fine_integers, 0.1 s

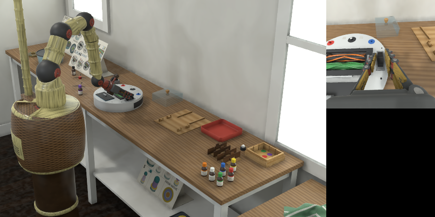R 661 257 104, 82 5 -58, 6 -100 0, 28. Base. Camera -812 -2365 1400, 50 75 -42, 83 -55 0
66084,25742,10415,-27645,-894,-14333,2846,0,0,0

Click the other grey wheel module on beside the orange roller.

66091,25686,11612,-27644,-889,-14329,2847,1,-5,-1
